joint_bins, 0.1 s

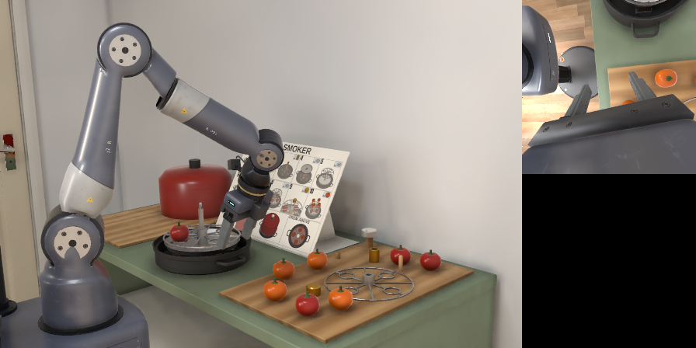R joints 26 24 99 21 74 43, 390 -76 144, -8 42 -90, 98 20 1, 71. Torso joints 512. Base. Camera -413 -1142 562, 62 75 -20, 77 -64 -3

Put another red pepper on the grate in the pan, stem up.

137 138 113 121 138 114 167 128 128 128 128
